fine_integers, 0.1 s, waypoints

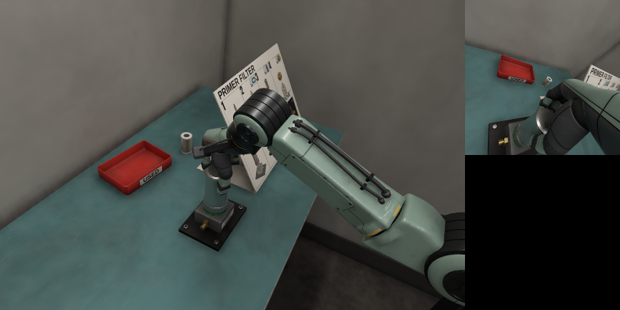R 448 -172 145, -1 1 -100, 57 -82 -1, 43, tips 20 25 148, 32 86 150, 8 87 149, -14 48 74. Camera 326 337 636, 14 -77 -63, -96 -25 9
44841,-17190,14479,-29891,-9338,92,4251,2013,2491,14832,3178,8640,14955,824,8664,14925,-1375,4836,7416

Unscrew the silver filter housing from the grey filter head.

44803,-17175,14543,-26950,-16021,-86,2827,2304,6641,13399,2890,6477,14354,765,6481,14126,-1375,4936,7116
